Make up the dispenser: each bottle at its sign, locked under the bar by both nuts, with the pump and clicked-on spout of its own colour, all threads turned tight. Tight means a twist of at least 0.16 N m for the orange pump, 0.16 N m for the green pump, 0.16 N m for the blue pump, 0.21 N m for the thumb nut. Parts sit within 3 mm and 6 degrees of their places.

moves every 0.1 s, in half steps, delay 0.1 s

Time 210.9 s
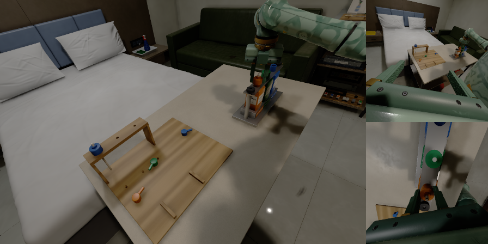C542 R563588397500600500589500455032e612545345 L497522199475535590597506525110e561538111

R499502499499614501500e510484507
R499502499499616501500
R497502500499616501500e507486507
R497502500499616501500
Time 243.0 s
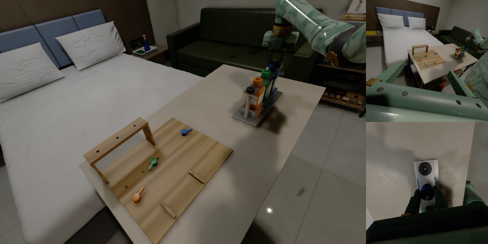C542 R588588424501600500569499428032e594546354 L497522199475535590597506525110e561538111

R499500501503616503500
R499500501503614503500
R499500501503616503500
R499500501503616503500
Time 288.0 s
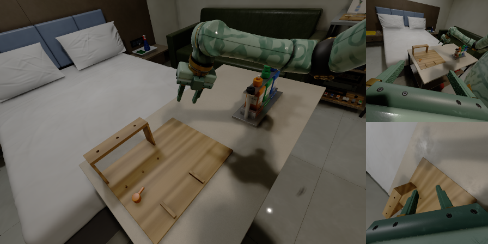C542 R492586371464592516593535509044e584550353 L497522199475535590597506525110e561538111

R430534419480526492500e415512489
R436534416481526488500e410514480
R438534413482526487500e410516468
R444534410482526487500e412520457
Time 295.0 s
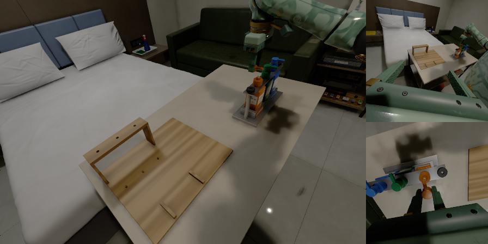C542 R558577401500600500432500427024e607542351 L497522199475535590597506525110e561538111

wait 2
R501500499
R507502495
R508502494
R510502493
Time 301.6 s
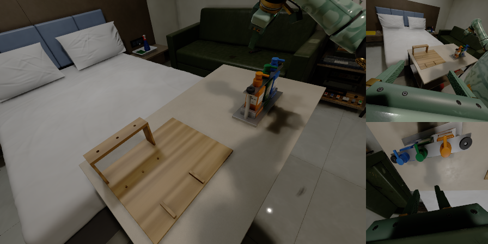C542 R561558416495591541432528432038e608545348 L497522199475535590597506525110e561538111

R500496503
hold
hold
hold
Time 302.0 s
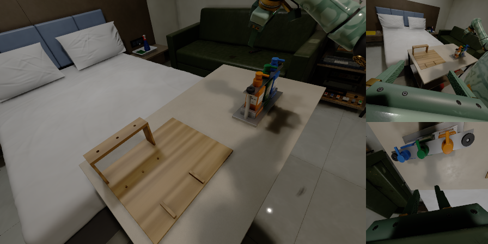C542 R561557417496591542432528432038e607544350 L497522199475535590597506525110e561538111

hold
hold
hold
hold
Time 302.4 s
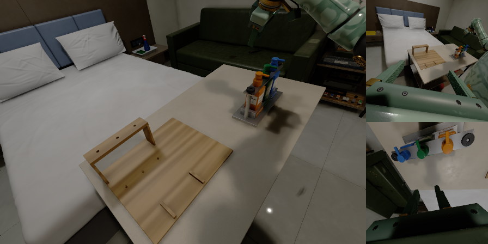C542 R561557417496591542432528432038e607544350 L497522199475535590597506525110e561538111

hold
hold
hold
hold
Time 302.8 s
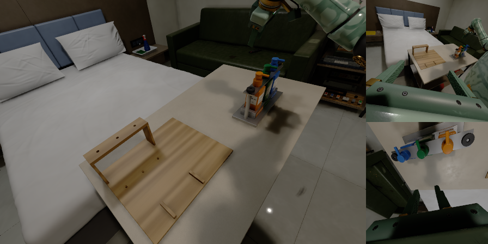C542 R561557417496591542432528432038e607544350 L497522199475535590597506525110e561538111

done
